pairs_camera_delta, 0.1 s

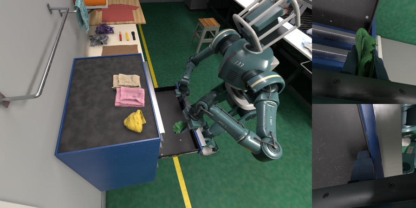R 200 -32 1308, -4 60 80, 98 -12 14, 0. L 138 132 848, -37 62 69, 19 78 -60, 23. Base. Camera 1639, 4 -62 -79

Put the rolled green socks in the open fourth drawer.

R: position x=+8 y=+0 z=+3 rotation rx=+0.1 ry=+0.3 rz=-0.3 grip=+1 | L: position x=+0 y=+0 z=+0 grip=-2
